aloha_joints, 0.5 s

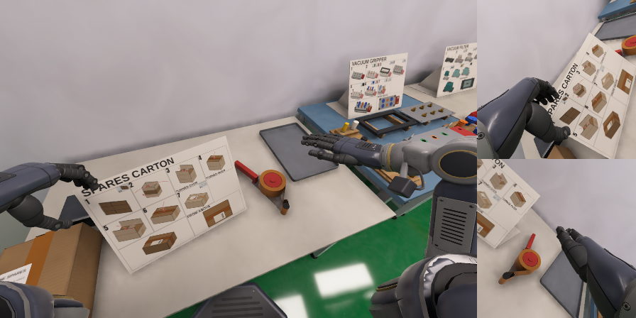R joints 77 50 -43 122 81 -95 -13, 400 -268 1013, 21 15 -97, 79 56 26, 30, tips 55 104 74, 27 143 97, 5 153 102, -17 145 98, -40 123 85. L joints 97 71 -27 135 104 -103 20, 289 298 1083, 17 -4 -98, -96 20 -18, 60, tips 15 -9 124, 21 -84 125, 4 -84 125, -12 -85 122, -27 -87 109. Torso joints 520. Base. Head -3 47. Camera 111 -4 1381, 68 -4 -73, -5 -100 0
[1.693, 1.238, -0.468, 2.349, 1.808, -1.805, 0.343, 0.63, 0.015, -0.009, 0.124, 0.021, -0.084, 0.125, 0.004, -0.084, 0.125, -0.012, -0.085, 0.122, -0.027, -0.087, 0.109, 1.348, 0.867, -0.748, 2.122, 1.418, -1.652, -0.231, 0.31, 0.055, 0.104, 0.074, 0.027, 0.143, 0.097, 0.005, 0.153, 0.102, -0.017, 0.145, 0.098, -0.040, 0.123, 0.085, 0.520, 0.000, 0.000, 0.000, -0.052, 0.820]

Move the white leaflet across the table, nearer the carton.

done
